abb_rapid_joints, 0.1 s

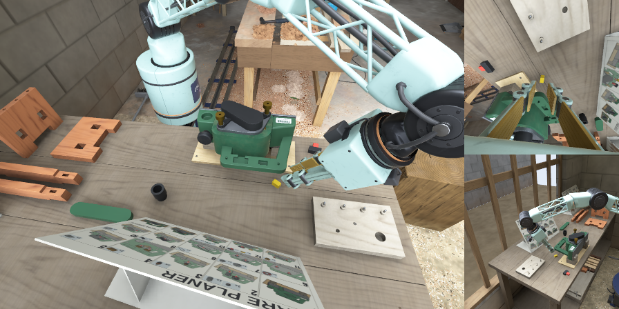R joints 46 63 43 -7 103 167, 625 -674 101, -42 27 -87, -54 -84 0, 32. Torso joints 18. Camera 535 -1018 582, -13 62 -77, 99 16 -4
MoveAbsJ [46.1,63.0,43.0,-6.6,103.3,166.9], vmax, fine, tool0;
g_MoveTo 31.9;
Set_torso [17.5];

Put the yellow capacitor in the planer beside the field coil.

MoveAbsJ [46.3,62.3,46.7,-6.6,100.3,167.1], vmax, fine, tool0;
